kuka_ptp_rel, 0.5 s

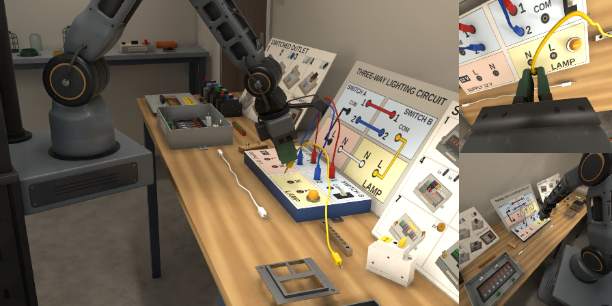R joints 39 28 117 16 18 -28, 428 -276 108, 30 -13 -95, -44 -90 -2, 11. Torso joints 564. Base. Camera -266 -1045 492, 54 77 -35, 82 -57 1

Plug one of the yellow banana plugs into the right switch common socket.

PTP_REL {A1 3.40, A2 3.18, A3 -1.12, A4 58.74, A5 -4.82, A6 -63.41}
GRIP(0.0)
